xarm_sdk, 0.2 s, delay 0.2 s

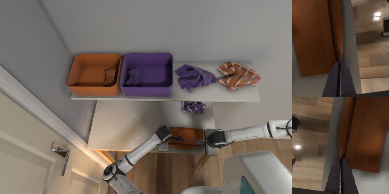R 412 -2 779, 13 14 -98, 99 -1 13, 4. L 420 214 778, 11 -1 -99, -99 1 -11, 4. Base. Camera 61 202 1923, 51 11 -86, 6 -99 -8
right.set_servo_cartesian([411.9, -2.3, 779.1, 172.2, -8.2, 90.7])
right.set_gripper_position(27)
left.set_servo_cartesian([419.5, 214.0, 777.5, -173.5, -0.3, -90.3])
left.set_gripper_position(29)
base.move(0.0, 0.0, 0.0)

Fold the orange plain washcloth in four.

right.set_servo_cartesian([426.4, -3.2, 822.8, 169.6, -8.8, 91.1])
right.set_gripper_position(35)
left.set_servo_cartesian([428.0, 216.3, 821.9, -169.7, -3.9, -91.1])
left.set_gripper_position(38)
base.move(0.1, 0.0, 0.0)
